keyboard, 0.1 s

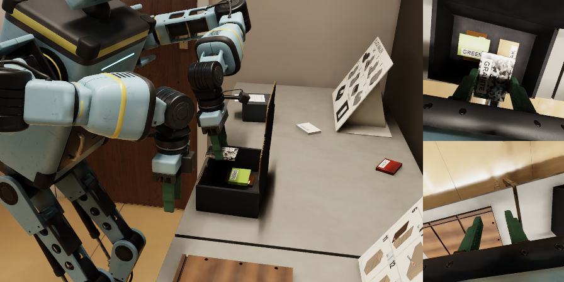R -75 525 821, -1 100 0, 21 0 98, 40. L 33 541 1094, 21 98 -2, -22 2 -98, 54. Base. Camera 669, 1 43 90, 100 -1 0

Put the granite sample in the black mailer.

L> d3 f20 s11 x10
